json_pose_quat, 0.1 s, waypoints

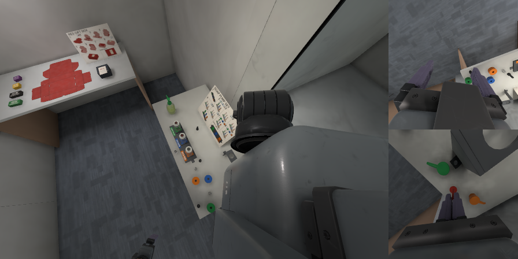R -248 -158 64, 0 0 -100, 10 -99 0, 6. L 315 235 314, 0 0 -100, 0 -100 0, 94. Base. Head -80 66. Camera 170 -58 1072, 7 -40 -91, -98 -18 0
{"right": {"position": [-0.248, -0.158, 0.064], "rotation": [0.001, -0.999, -0.052, 0.002], "gripper": 0.006}, "left": {"position": [0.315, 0.235, 0.314], "rotation": [0.000, 1.000, 0.000, 0.000], "gripper": 0.094}, "base": [0.000, 0.000, 0.000], "head": [-1.394, 1.153]}

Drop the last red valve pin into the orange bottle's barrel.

{"right": {"position": [-0.248, -0.158, 0.065], "rotation": [0.002, -0.999, -0.053, 0.001]}, "left": {"position": [0.314, 0.235, 0.314]}, "base": [0.000, 0.000, -0.001], "head": [-1.392, 1.153]}
